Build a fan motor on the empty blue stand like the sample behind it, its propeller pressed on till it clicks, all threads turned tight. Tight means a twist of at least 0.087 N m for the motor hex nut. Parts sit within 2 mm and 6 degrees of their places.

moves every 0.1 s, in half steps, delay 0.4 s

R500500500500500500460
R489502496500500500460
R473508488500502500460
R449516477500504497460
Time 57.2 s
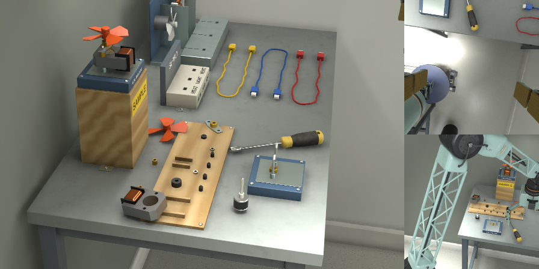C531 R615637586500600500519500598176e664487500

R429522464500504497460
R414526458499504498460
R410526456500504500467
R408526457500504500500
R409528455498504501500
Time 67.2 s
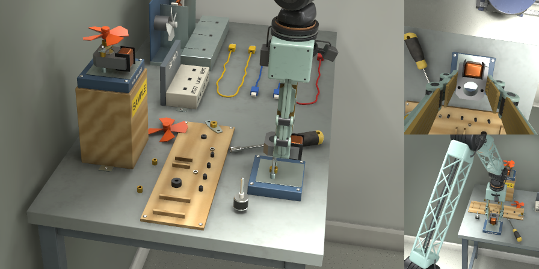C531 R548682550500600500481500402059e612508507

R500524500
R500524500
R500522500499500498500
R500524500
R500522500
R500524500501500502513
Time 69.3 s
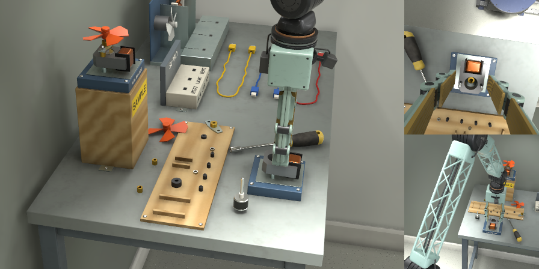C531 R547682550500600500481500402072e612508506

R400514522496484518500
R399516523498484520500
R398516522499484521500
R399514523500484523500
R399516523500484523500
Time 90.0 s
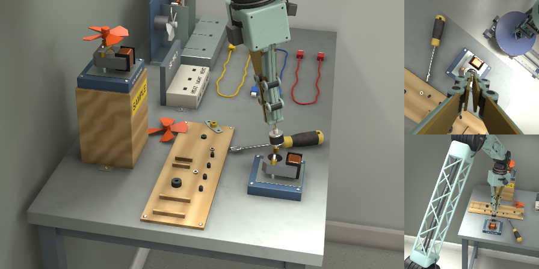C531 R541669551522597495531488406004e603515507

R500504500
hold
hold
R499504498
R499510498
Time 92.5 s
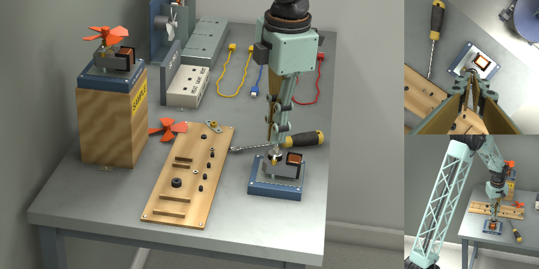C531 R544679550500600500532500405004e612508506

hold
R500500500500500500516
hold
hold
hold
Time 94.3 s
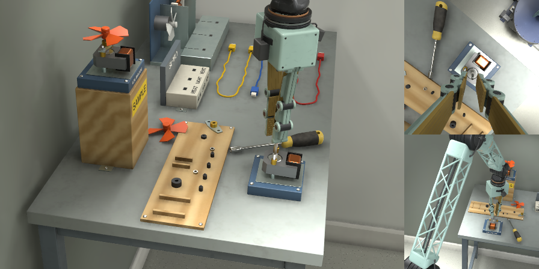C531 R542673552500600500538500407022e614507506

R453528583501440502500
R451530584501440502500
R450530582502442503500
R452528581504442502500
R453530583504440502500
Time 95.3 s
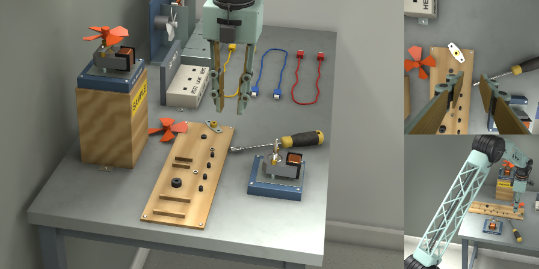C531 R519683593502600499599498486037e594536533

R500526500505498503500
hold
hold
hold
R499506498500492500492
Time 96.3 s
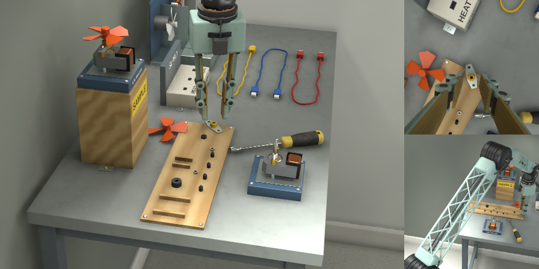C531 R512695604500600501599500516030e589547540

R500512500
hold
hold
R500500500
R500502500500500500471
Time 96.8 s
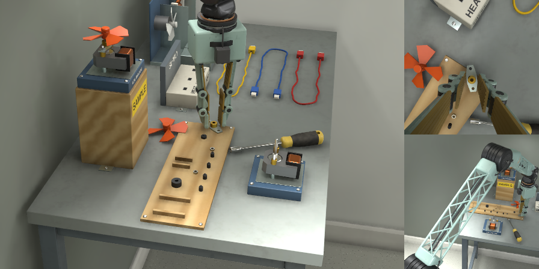C531 R512701604500600500597500525029e587550541

hold
R500500500
hold
hold
hold
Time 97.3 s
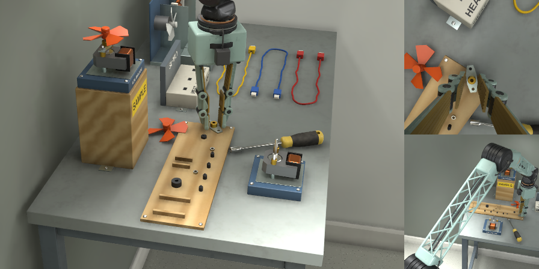C531 R512701604500600500597500524025e587550541

hold
hold
R502478499
R503458495500502500500
R516440472500510500500
R531440448500520500500
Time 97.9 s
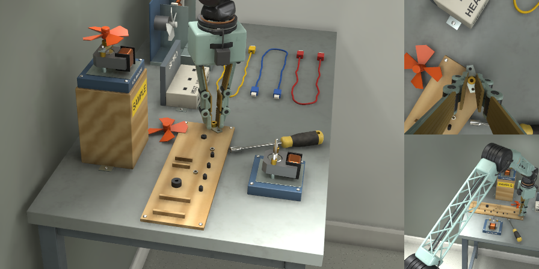C531 R512701604500600500597500524016e587550541

R545442427499526498500
R550448418498530497500
R552458414495532497500
R553456412495534497500
R553456412496534498500
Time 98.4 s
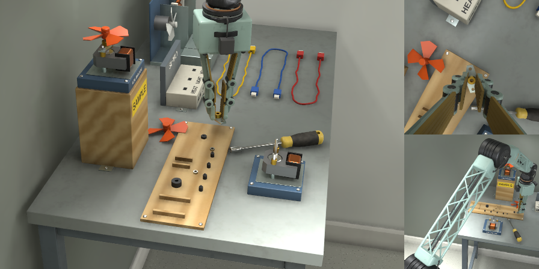C531 R517688596499600502599501515016e594535532

R552456414496532498500
R552454414495532497500
R551456412495532497500
R550462415495532497500
R545470424495528497500
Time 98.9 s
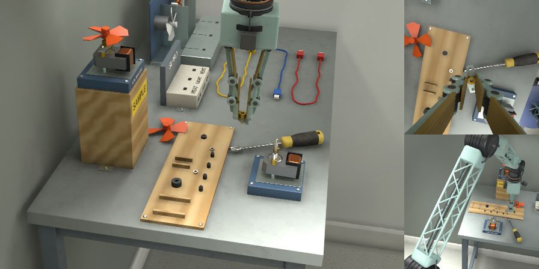C531 R530677573498600502599502485016e607516516

R529498449495520497500
R514526476
R503538495
R502530499499502498500
R500516500500502500500
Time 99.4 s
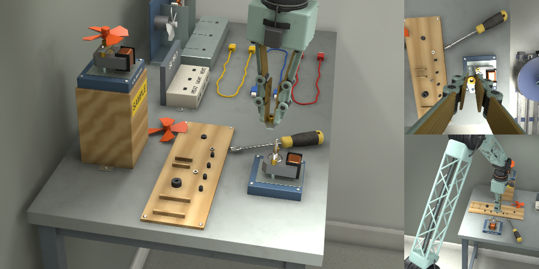C531 R543667552498600501591502458016e618503502

hold
hold
hold
R501506502
R503510500
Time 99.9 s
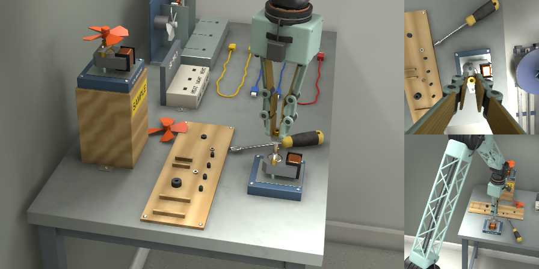C531 R544674550500600499590500456016e614506505

R500512500
R500510500
R500506500
hold
hold
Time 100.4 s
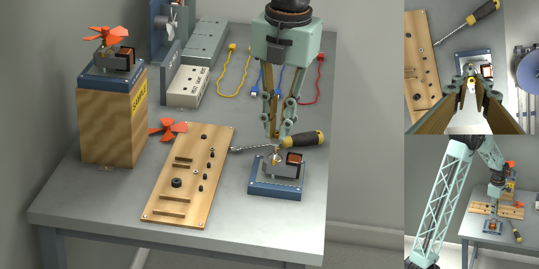C531 R544675550500600499590500456016e614507505

hold
R500510500
R500520500
R498528501
R500526500
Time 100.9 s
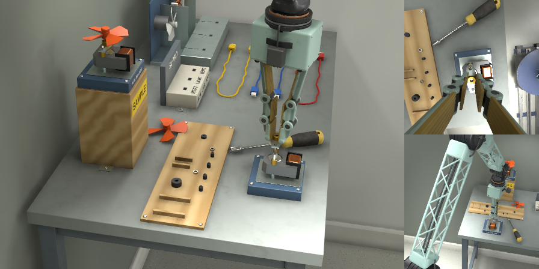C531 R544676550500600499590500456016e613507505

R500524500
R500522500
R500512500
hold
hold
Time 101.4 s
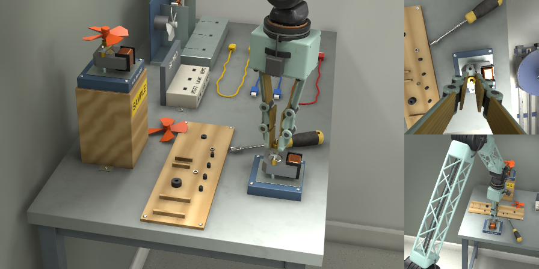C531 R544683550500600499590500456016e610510508

hold
R500500500500500500512
hold
hold
hold
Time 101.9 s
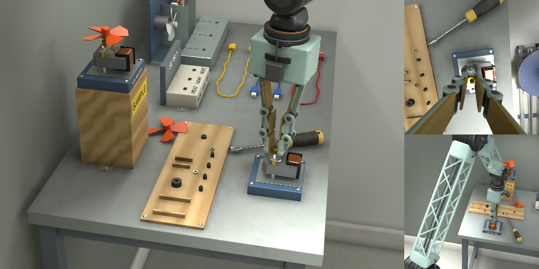C531 R544684550500600500590500456016e609511508

hold
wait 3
R500482500
R498460501500498500500
R486442511500488500500
R471442525500476500504
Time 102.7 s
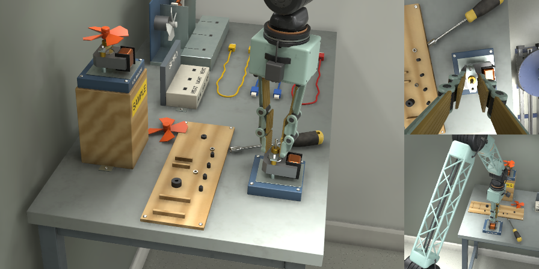C531 R544684550500600500590500456028e609511508

R452472543499458498500
R438502554500446500500
R427526560500440500500
R430528560501438502500
R428528561501438502500
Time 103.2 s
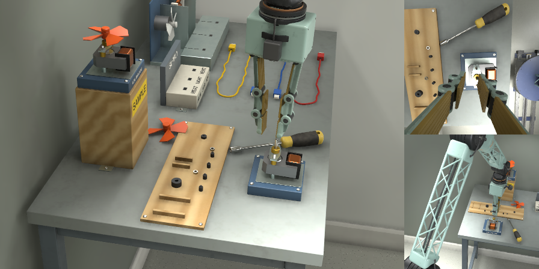C531 R539672555500600500596500472032e612509507

R428530561502440503500
R429532558502440503500
R436536555504444505500
R451554541504460505500
R470566523504476505500
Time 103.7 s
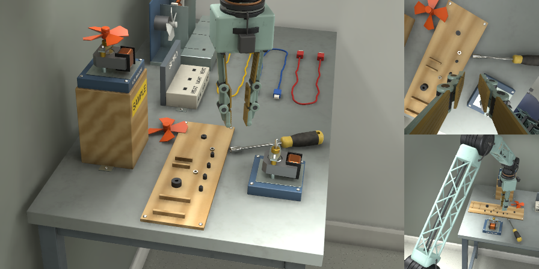C531 R520679571501600498596499527032e598524518

R486564511502488503500
R497550502502496503500
R500526500
hold
hold
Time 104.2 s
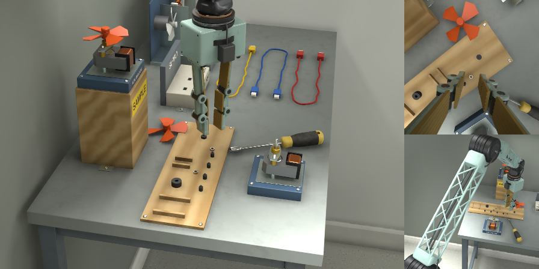C531 R509692580501600499582500557032e587538526

R500502500
hold
hold
R500514500500500500486
R500528500
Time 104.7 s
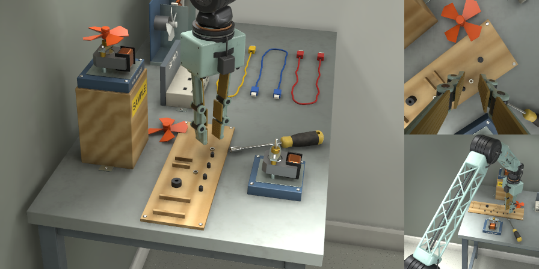C531 R509695580500600500582500557032e587539527

R500534500
R502528499
R500516500
hold
R500504500
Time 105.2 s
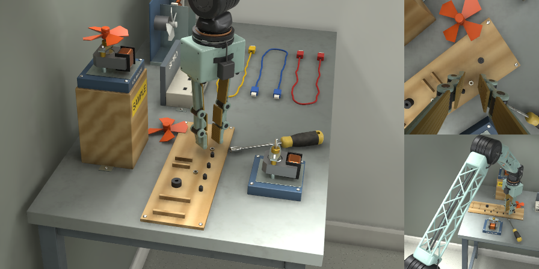C531 R509700580500600500582500557021e585541528

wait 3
R500504500500500500491
R500504500500500500491
R500504500500500500491
R500502500500500500487
hold
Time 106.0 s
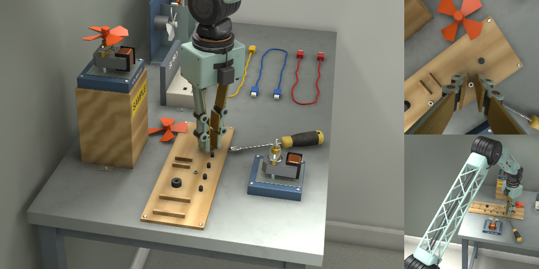C531 R510702580500600500582500557018e584542528

hold
hold
hold
hold
hold
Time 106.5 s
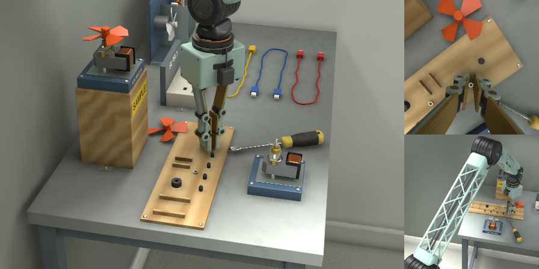C531 R509702580500600500582500557009e584542528

R502480499
R506458495
R526438482500498500500
R549436469
R568436457499496498500
R580442450
R583448447498496497500
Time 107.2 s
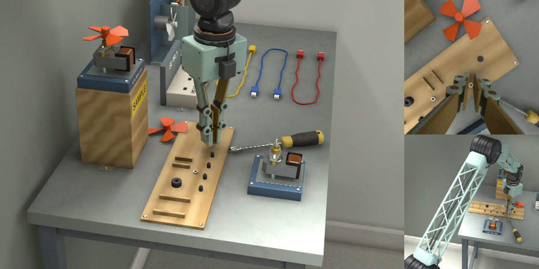C531 R512695578500600500582500557009e588536525

R586448448496496495500
R580452450496496495500
R574464455496496495500
R551492468
R526522485
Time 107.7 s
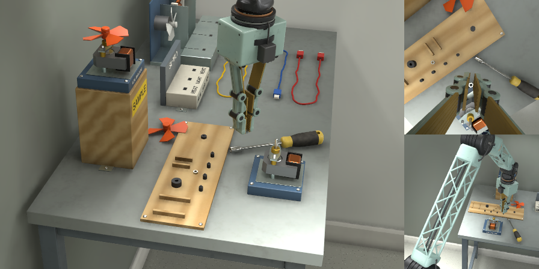C531 R532679565498600501580501560009e606515514

R508538497
R503532500
R500516500
hold
hold
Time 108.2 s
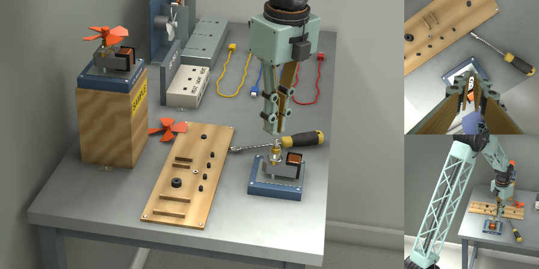C531 R543679558500600500579500561009e612510510

hold
R498506501
R500510503
R501514502
R502512499
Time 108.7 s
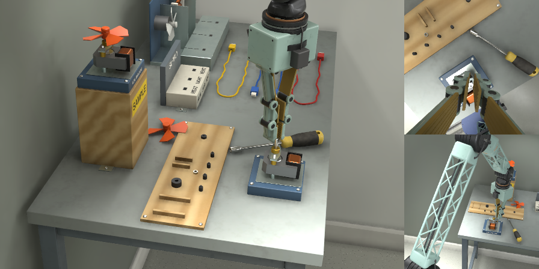C531 R544681558500600500579500561009e611511511

hold
hold
R504500502500534500500
R505500503500570500500
R508500504500584500500
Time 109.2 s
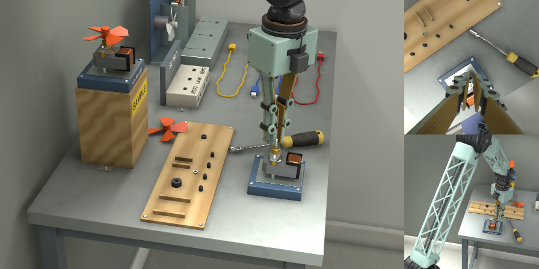C531 R543683558500600500579500561009e609512512

R508500501500582500500
R508500501500582497500
R507500499500582497500
R509500498499582498500
R508500497500582500500
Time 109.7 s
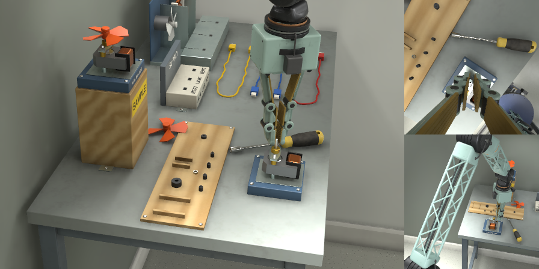C531 R545683559499600500600501510009e610512512

R508500497500582500500
R506500495499580498500
R506500495499578498500
R505500496499552498500
R502500499
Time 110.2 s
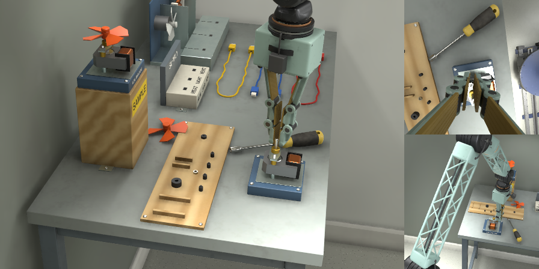C531 R547683558499600501578501438009e611511512

hold
R500500500500500500500
hold
R500500500500500500510
R500500500500500500507
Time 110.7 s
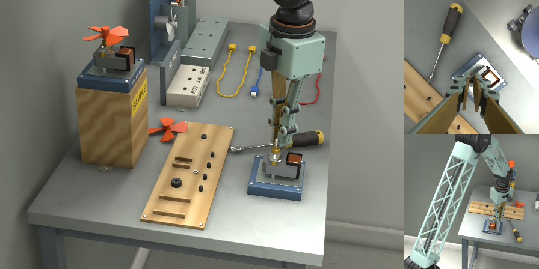C531 R548684557500600500550500413009e611511512

R500498500
hold
hold
hold
R500480500
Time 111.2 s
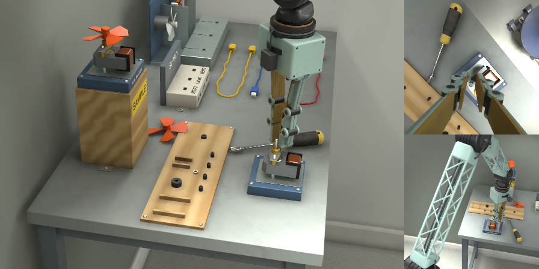C531 R548683557500600500549500413016e612511512

R497458500
R486436498500498500500
R469436496500496500500
R440458491499494498500
R415486488499492498516
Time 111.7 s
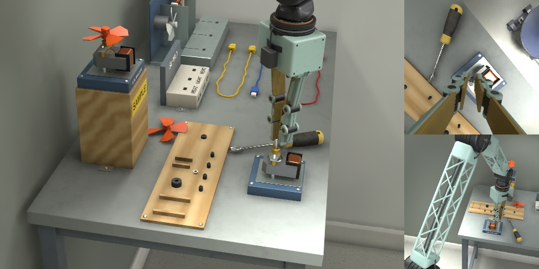C531 R547679557500600500550500413016e614509510

R397520489500490500500
R399534488500490500500
R399540488501492502500
R397542489500492503500
R402542488501490504500
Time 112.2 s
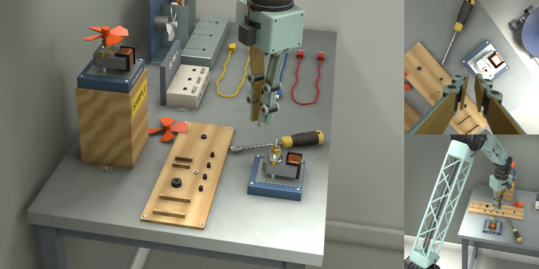C531 R531671555501600500555500416017e607511507

R410550489501490504500
R434562491
R459570496501496504500
R480564498
R496550498
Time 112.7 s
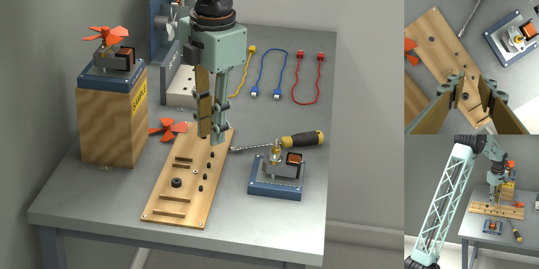C531 R505682552502600500561499421032e588527509

R502526499
hold
R500500500
hold
R500504500500500500483
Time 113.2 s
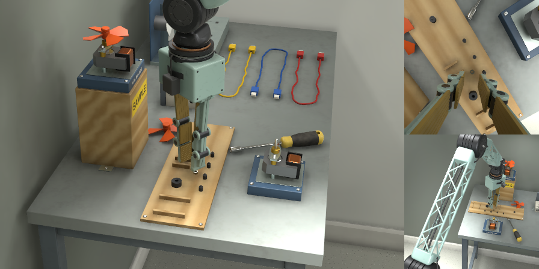C531 R499695552501600500563499422032e580536511

R500514500
R500528500
R500534500
R500528500
R500514500
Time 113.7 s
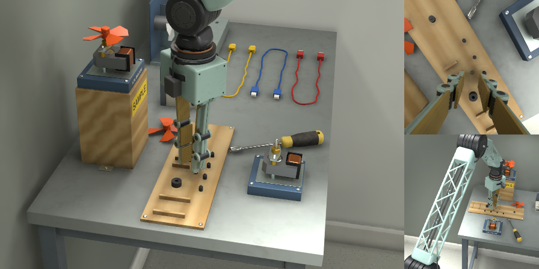C531 R499696552500600500563500422023e580536511

hold
hold
R500504500500500500493
R500504500500500500493
R500504500500500500493
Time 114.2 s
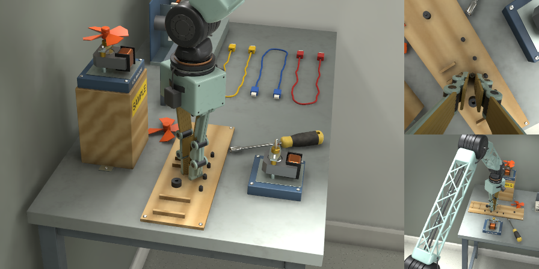C531 R499702552500600500563500422015e578539512

R500502500500500500495
R500502500500500500495
R500502500500500500495
hold
hold
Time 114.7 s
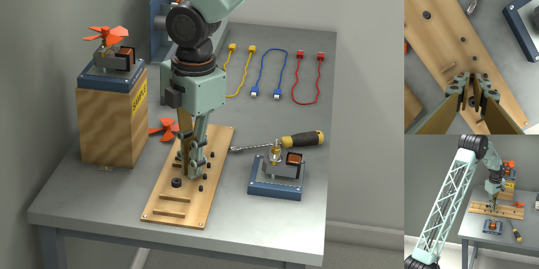C531 R500702552500600500563500422009e578539512

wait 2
R500482500
R500458500
R504432499500496500500
R510422497500488500500
R526422495499474498500
R544430491499458498500
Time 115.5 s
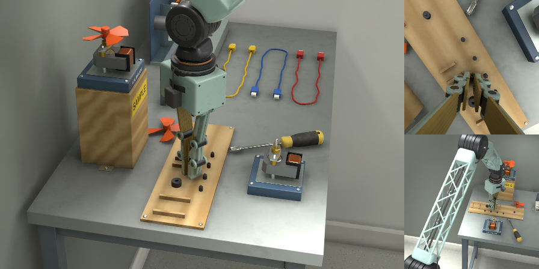C531 R499700552500600500563500422009e579536511

R557452488499444498500
R567470485499434498500
R572484485500428497500
R576486484499428496500
R575486485499428496500
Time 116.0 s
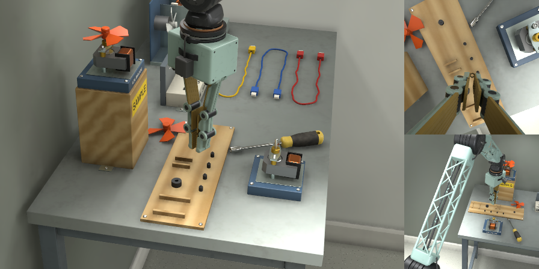C531 R506681550499600501579501439009e592523507

R574484488499428496500
R573484486499428496500
R573486483499428496500
R570492486500432497500
R563498489500440497500
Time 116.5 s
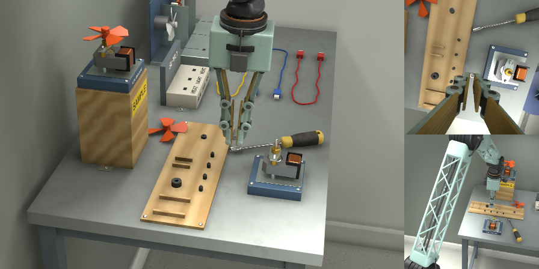C531 R526676546498600501600502501009e605511503

R539516492499460496500
R516534495499482496500
R502540499
R502530499
R500514500
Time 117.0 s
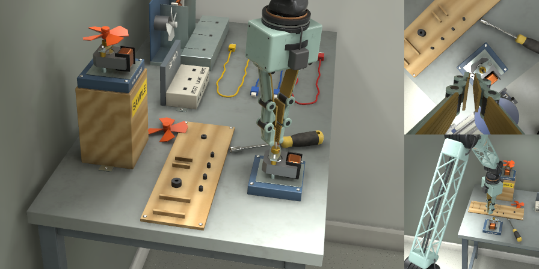C531 R544674543498600501581501558009e615504500

R500504500
hold
hold
R500506500
R500510500
